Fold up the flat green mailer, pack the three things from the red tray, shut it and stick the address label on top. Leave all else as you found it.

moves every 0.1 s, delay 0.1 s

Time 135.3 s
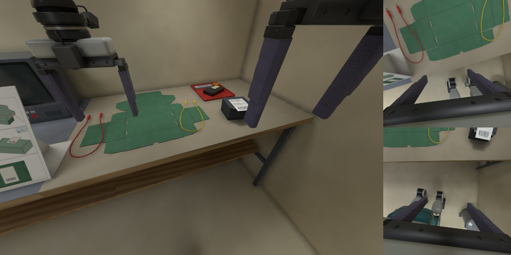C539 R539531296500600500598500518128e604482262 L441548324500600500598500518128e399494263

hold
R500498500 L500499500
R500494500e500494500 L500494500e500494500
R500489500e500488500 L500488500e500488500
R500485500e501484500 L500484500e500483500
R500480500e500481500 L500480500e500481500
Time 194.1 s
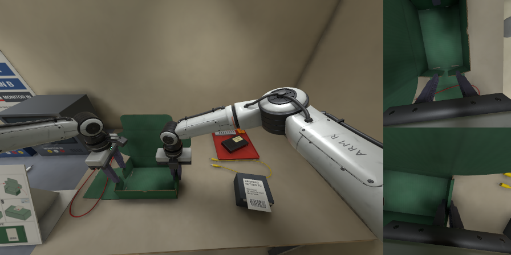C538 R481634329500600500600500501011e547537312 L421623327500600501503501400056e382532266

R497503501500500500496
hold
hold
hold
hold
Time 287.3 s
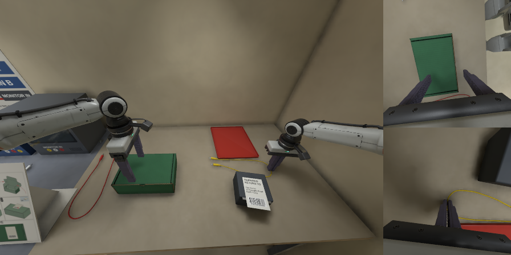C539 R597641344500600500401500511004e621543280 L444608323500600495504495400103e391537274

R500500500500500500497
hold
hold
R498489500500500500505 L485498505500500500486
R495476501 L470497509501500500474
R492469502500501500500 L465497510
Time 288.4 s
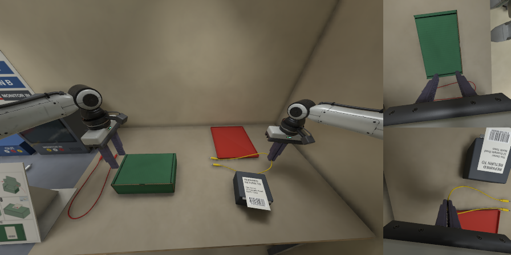C539 R590620345500600500401500516003e622537279 L423605330501600497504496400051e384536268

R479459502499506500500 L466497510
R478460503499507500500 L466497511501500500487
R475461503500509500500 L466496511
R473463503500511500500 L466496510501500501488
R471465504499514500500 L466497510502500501500
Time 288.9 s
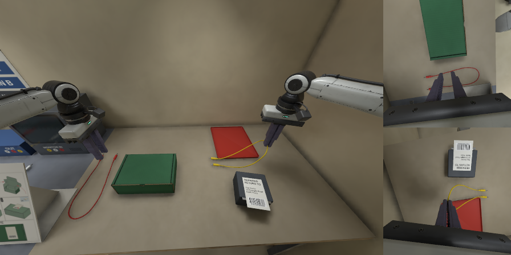C539 R577598347500600501404500529003e618531283 L404604336501600498504498400025e382536265

R470467505499517500500e482482516 L466497511502500500487
R468467504500519500500 L466497511
R468467504500519500500 L469497509501500501500
R468468504500519500500 L482498505
R468469504500519500500
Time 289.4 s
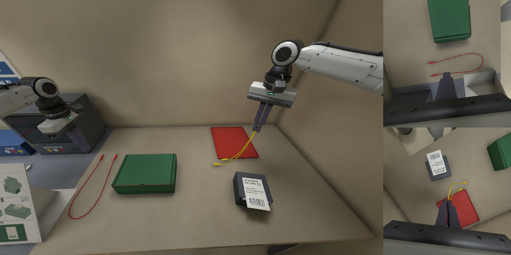C539 R560579349500600500419500558003e608522292 L385602341501600500504500400000e383536267

R468473505500520500500 L499499501
R468478505500521501500e474484512
R467483504500522501500e474486511
R467485504501523500500e474486509
R468486504501523500500
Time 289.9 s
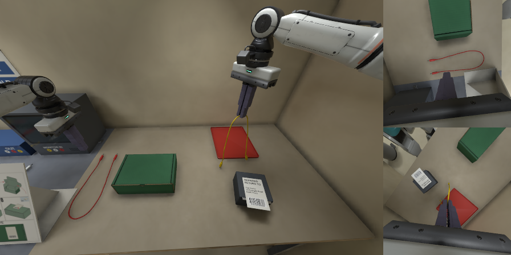C539 R540564352500600500452500588003e590512300 L383602342500600500504500400000e383536267

R469487504500522500500
R470490504500521500500
R472493503500521500500
R475496502500520501500
R476499502501519501500
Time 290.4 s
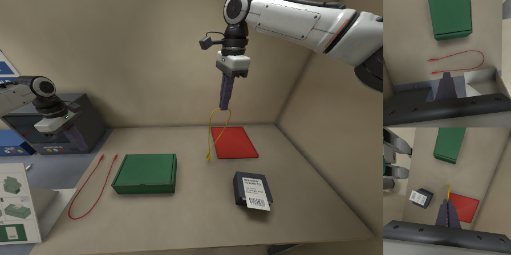C539 R525558353500600500488500599003e578508304 L383602342500600500504500400000e383536267

R477500502501518500500
R479500502500517500500e480495502
R487501501500510500500
R496500501
hold
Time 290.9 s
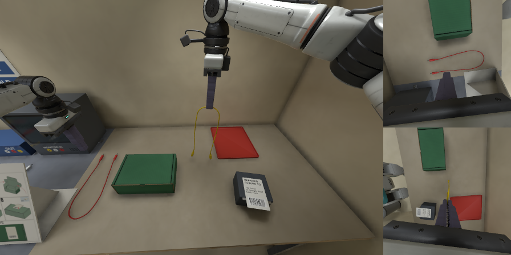C539 R514558354500600500519500598003e568507305 L384602342500600500504500400000e384536267

hold
hold
hold
hold
R500500500500501500500
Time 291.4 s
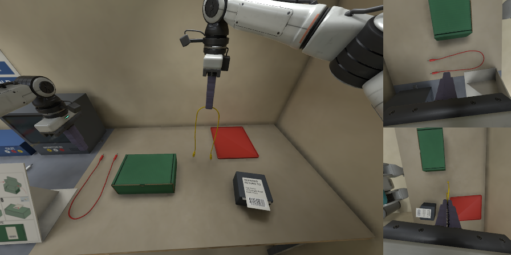C539 R513558354500600500519500598003e568507305 L383602342500600500504500400000e383536267

hold
hold
hold
hold
hold
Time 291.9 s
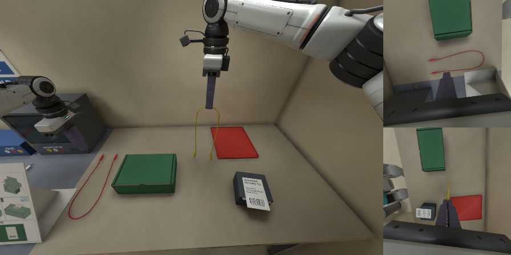C539 R513558354500600500520500598003e568507305 L383602342500600500504500400000e383536267

hold
hold
hold
hold
hold
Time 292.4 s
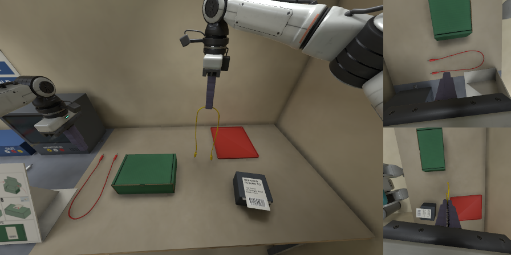C539 R513558354500600500520500598003e568507305 L383602342500600500504500400000e383536267

hold
R501502508
R501504516501500500500
R501505518503500500500
R501505518503501500500
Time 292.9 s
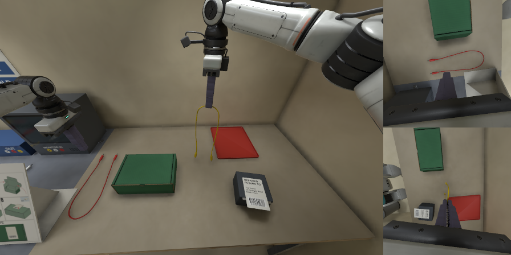C539 R514559359500600501520499598003e566508306 L384602342500600500504500400000e383536267

R502504518503501500500
R502505519503501500500
R501505519503500500500
R501505517503500500500
R499507506
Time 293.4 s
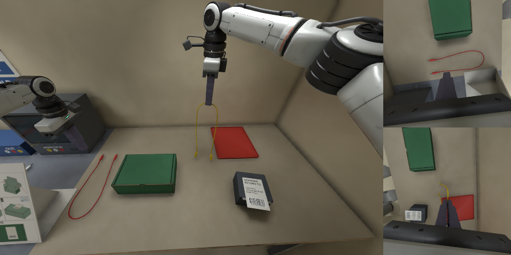C539 R514562369500600506520494598003e561510307 L383602342500600500504500400000e383536267

R498510495
R498511489
R497510486499501500500e512499498
R496509483e511498498
R495508480498500500500e511499498
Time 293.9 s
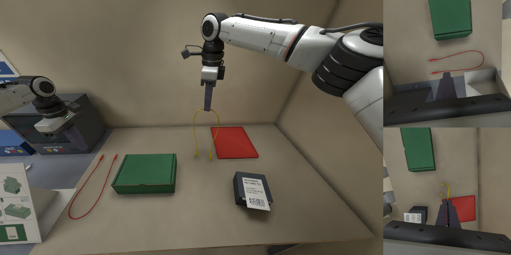C539 R513567365500600507522493597003e565512308 L383602342500600500504500400000e383536267

R495508478
R494508476
R493510473498501501500
R493512471
R492514470498501500500
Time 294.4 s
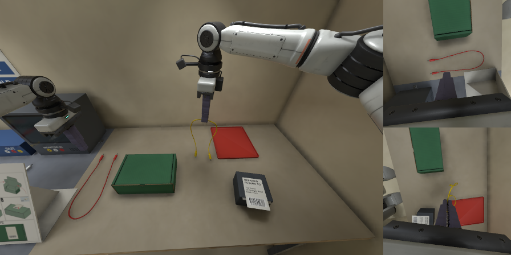C539 R510573351500600505522495597003e572512307 L383602342500600500504500400000e383536267

R492516469e506500499
R492518468498500500500e505500499
R492520468498500500500
R491523468497501500500
R491525468
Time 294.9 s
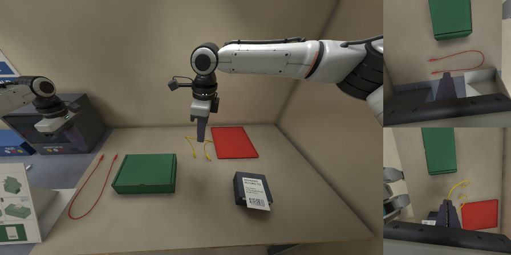C539 R505583334500600503523497597003e576513306 L383602342500600500504500400000e383536267

R491527468498501500500
R492528469
R492530472e495507503
R492531474e492508504
R493532474499501500500e491511505
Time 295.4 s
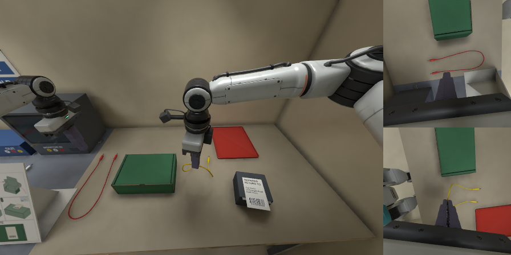C539 R500600316500600501525499597003e573518308 L383601342500600500504500400000e383536267

R493532475e491512505
R494532477e490514505
R495531480500501501500e490514504
R495532483e490515504
R495531484e489517504
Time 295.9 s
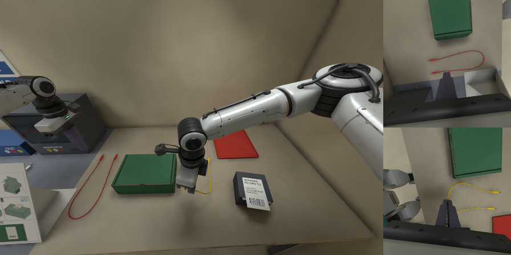C539 R497617304500600500526500596003e569524311 L383602342500600500504500400000e383536267

R496529486500501500500e487514503
R497528488e487515502
R497526491 Le500497500
R497523493
R499520495
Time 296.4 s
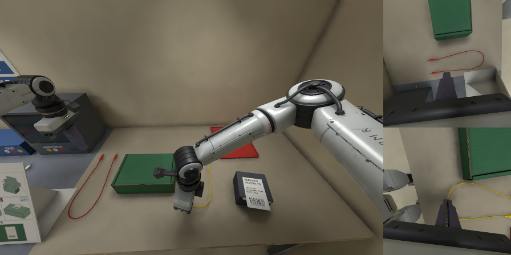C539 R495633298500600500527500596003e562533312 L383601342500600500504500400000e383536267

R499518496
R499515498
R499513499
R500508499500501500500
hold
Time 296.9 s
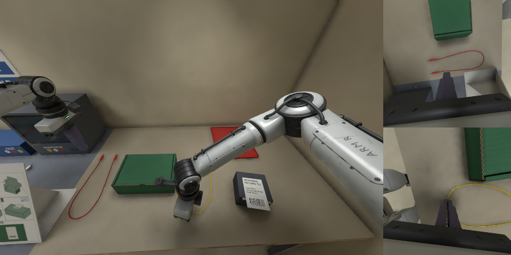C539 R494642296500600500528500596003e559539313 L383602342500600500504500400000e383535267

hold
R500499500500500500515
hold
hold
hold
hold
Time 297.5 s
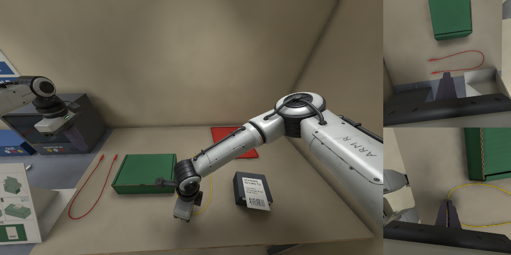C539 R494642296500600500528500596013e559539313 L383602342500600500504500400000e383535267

hold
R500498500
R501487501500499500500
R503474502500499500505
R507467504500498500500
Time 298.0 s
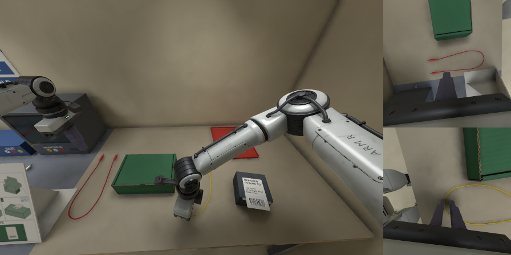C539 R495637296500600500527500596018e560538312 L383602342500600500504500400000e383535267

R511465507500497500514
R514464510500496500500
R517463512500495500511e524475493
R519462513500494499500
R517464511499494499500
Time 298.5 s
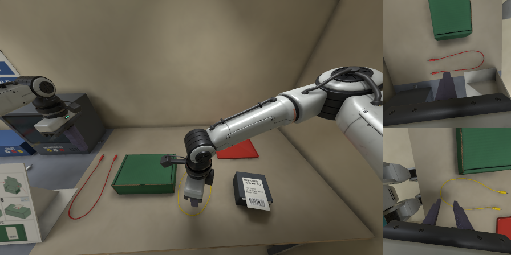C539 R502617301499600501520499598039e571525310 L383602342500600500504500400000e383535267

R511479506
R503494502
hold
hold
hold
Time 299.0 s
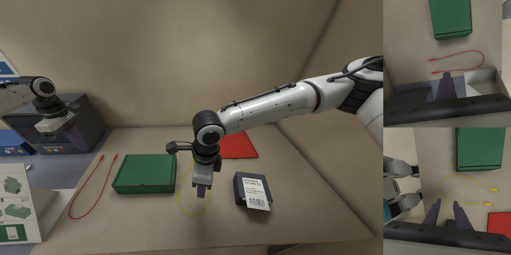C539 R506609304500600500516500599039e578521308 L384602342500600500504500400000e383535267

hold
B496500496
B484500482
R501500499 L501499500 B468501464
L503497499 B456502450
R502498498501500501500 B449503443
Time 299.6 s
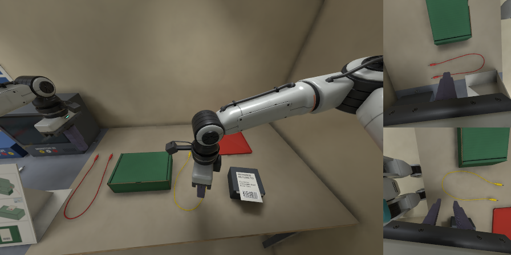C539 R506610303501600499516501599039e578521307 L384602342500600500504500400000e384535266

L501500500 B450503444
R500500500 L500501500 B457502452
B470501466
R499501502 L498502501 B487500483
R498501502 L497502500
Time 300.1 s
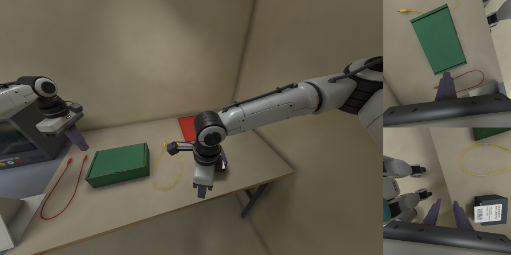C538 R506609304499600500516500599039e578521308 L384601343500600500504500400000e383536268

hold
hold
hold
hold
hold
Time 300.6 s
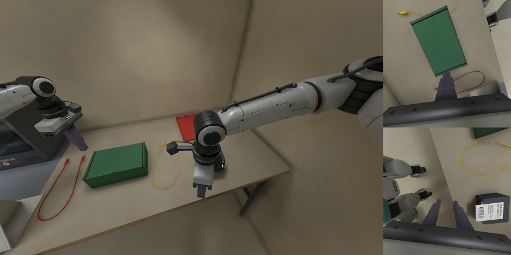C539 R506609304500600500516500599039e578521308 L384602342500600500504500400000e383535267

hold
L500500500
hold
R500500501501500500504
R506498511507496503500 L499501503500495500500
